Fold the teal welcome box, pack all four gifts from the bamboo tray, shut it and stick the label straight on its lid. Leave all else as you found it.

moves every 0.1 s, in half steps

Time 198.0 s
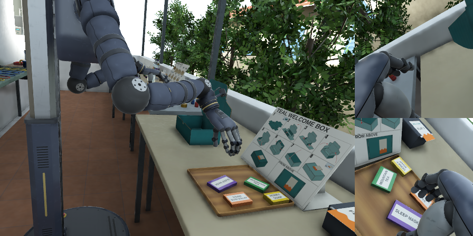C517 R547578440507600500565496424069t515505624i521589625m504589625r487589622l473587610e474531398 L481557601545589503418542461096t515512623i521399626m504394625r487393621l472396602e379557552

R479512496
R498502501
hold
hold
R500500500
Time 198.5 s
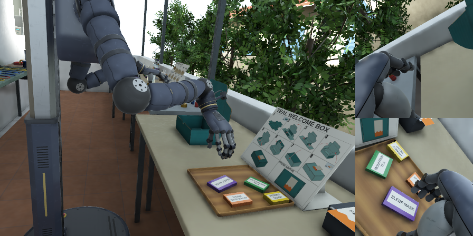C517 R545579439500600500563500422069t515505624i521589625m504589625r487589622l473587610e474531399 L481557601545589503418542461096t515512623i521399626m504394625r487393621l472396602e379557552

hold
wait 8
R510524481
R516548460
R519558452500498500500
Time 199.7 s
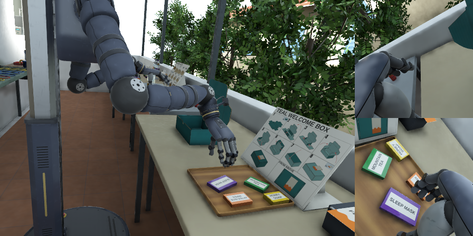C517 R547586434500600500563500422069t515505624i521589625m504589625r487589622l473587610e473531398 L481557601545589503418542461096t515512623i521399626m504394625r487393621l472396602e379557552

R519556457
R514552469
R507550484
R503548494
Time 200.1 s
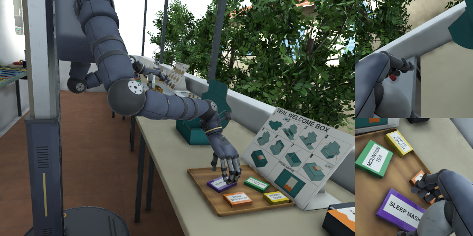C517 R550597428500600500563500423069t515505624i521589625m504589625r487589622l473587610e471533398 L481557601545589503418542461096t515512623i521399626m504394625r487393621l472396602e379557552

R501542497e502508511
R501526497
hold
hold
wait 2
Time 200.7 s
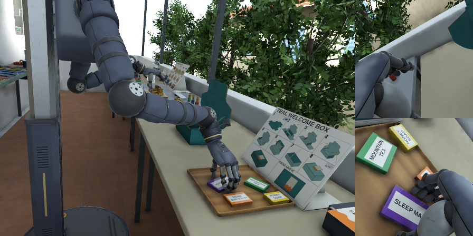C517 R550602428500600500563500423069t515505624i521589625m504589625r487589622l473587610e471534399 L481557601545589503418542461096t515512623i521399626m504394625r487393621l472396602e379557552

hold
Rt500505500i500497500m500497500r500497500l499500500
Rt500507500i500495500m500495500r500496500l499498500
Ri500495500m500495500r500496500l499499499
Rt500505500i500495500m500495500r500495500l499501499
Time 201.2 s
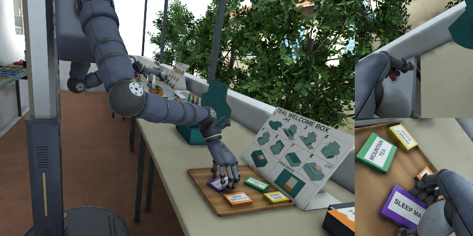C517 R550602428500600500563500423058t515511624i521584625m504584625r487586622l473583611e471534399 L481557601545589503418542461096t515512623i521399626m504394625r487393621l472396602e379557552

Rt500505500i500495500m500495500r500495500l499503498
Ri500495500m500495500r500495500l499503498
Rt500499500i500499500m500499500r500495500l499508498
Rt500506500i500498500r500495500
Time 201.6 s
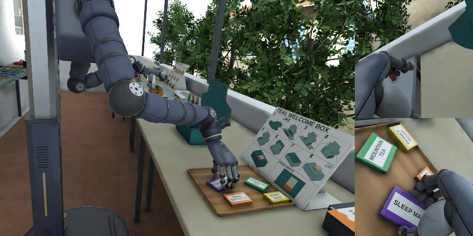C517 R550602428500600500563500423053t515512624i521580625m504580625r487580622l473584611e471534399 L481557601545589503418542461096t515512623i521399626m504394625r487393621l472396602e379557552

Rt500513499i499495500m500498500r500497500
Rt501519497i499492499m500496499
R500496500t501517498r501497499
R500468500t500518498i500489499m500494499
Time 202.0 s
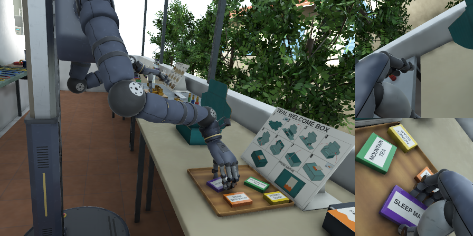C517 R550602428500600500563500423050t516515624i521580626m504580625r487579622l472590609e471534399 L481557601545589503418542461096t515512623i521399626m504394625r487393621l472396602e379557552

R501434502t500517497
R500414507498498501500r500498500
R497410518498494501500
R494426550500480500500
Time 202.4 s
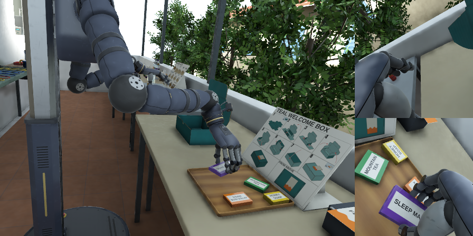C517 R549585430500600500565499424049t516515624i521580626m504580625r488578622l472590609e472529395 L481557601545589503418542461096t515512623i521399626m504394625r487393621l472396602e379557552

R491448588501468502500e520496511
R488470615501460502500e527510531
R485484626500454500500e526518541
R485490629500452500500e524522549
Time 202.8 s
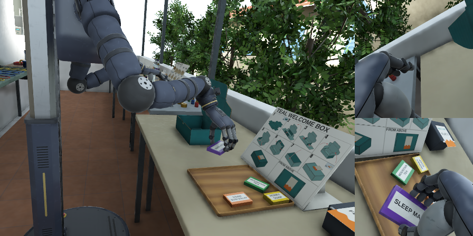C517 R548578448500600500581500441049t516515624i521580626m504580625r488577622l472590609e477531401 L481557601545589503418542461096t515512623i521399626m504394625r487393621l472396602e379557552

R486490628500454500500e525520555
R485492629500454500500e527518558
R486496631502454499500e528516560
R486498631503454501500
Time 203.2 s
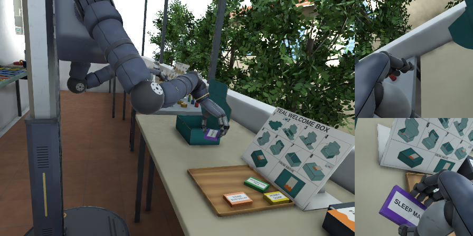C517 R544576476500600499596499473049t516515624i521580626m504580625r488577622l472590609e483535413 L481557601545589503418542461096t515512623i521399626m504394625r487393621l472396602e379557552

R486498628501454502500
R486500628500454500500
R484502627502454499500
R482504624502460499500e523500575
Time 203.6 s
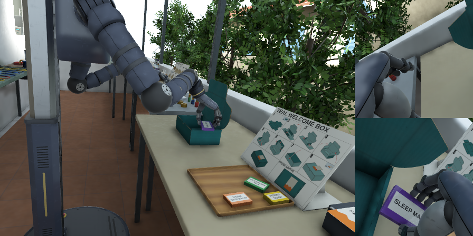C517 R541576507500600499599500511049t516515624i521580626m504580625r488577622l472590609e488537429 L481557601545589503418542461096t515512623i521399626m504394625r487393621l472396602e379557552

R481506619502470499500
R483508614503482501500t499517497
R480512609501490502500
R476512606500496500500
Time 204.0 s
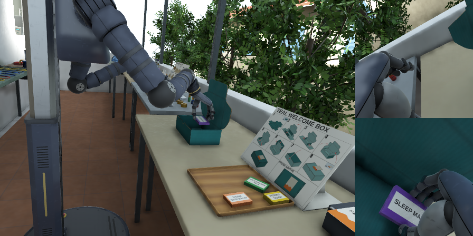C517 R538578529500600500597500526049t515515624i521580626m504580625r488578622l472590609e491537448 L481557601545589503418542461096t515512623i521399626m504394625r487393621l472396602e379557552

R475514605
R475514605e490488594
R477514599
R486508564
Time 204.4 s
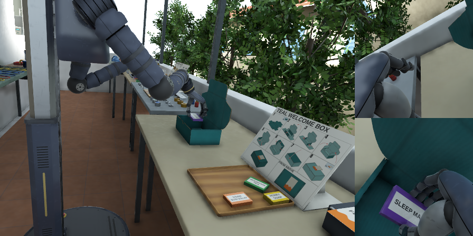C517 R532581555500600499596501527049t515516624i521580626m504580625r488578622l472590609e488535469 L481557601545589503418542461096t515512623i521399626m504394625r487393621l472396602e379557552

R494502522
R500500500502500499500
R500500496
hold
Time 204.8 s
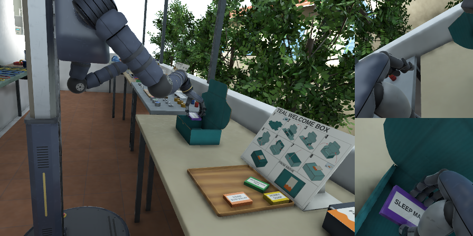C517 R531582557500600500596500527049t515516624i521580626m504580625r488578622l472590609e487535472 L481557601545589503418542461096t515512623i521399626m504394625r487393621l472396602e379557552

hold
hold
hold
hold
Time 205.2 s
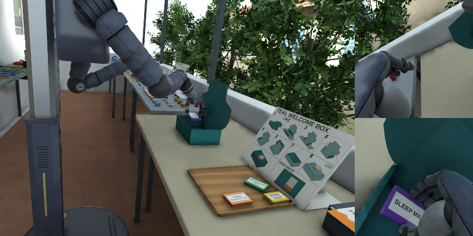C517 R531582558500600500596500527049t515516624i521580626m504580625r488578622l472590609e487535472 L481557601545589503418542461096t515512623i521399626m504394625r487393621l472396602e379557552

hold
hold
hold
Rt501517498m501494499r499499500
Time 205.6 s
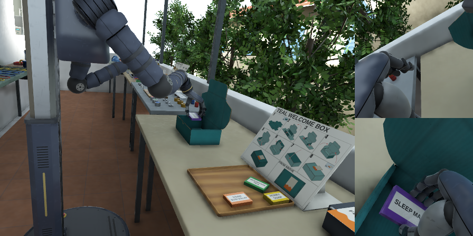C517 R531582557500600500596500527049t515516624i521580626m504580625r488578622l472590609e487535472 L481557601545589503418542461096t515512623i521399626m504394625r487393621l472396602e379557552

hold
hold
R500506500
R500536500
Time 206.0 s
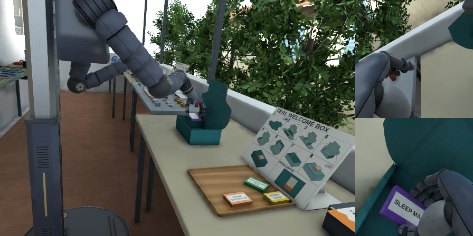C517 R531582557500600500596500527049t515515625i521580626m504580625r487577622l472590609e487535472 L481557601545589503418542461096t515512623i521399626m504394625r487393621l472396602e379557552

R500568500
R500578500e496502505
R498570501e508490507
R502554499e511486507
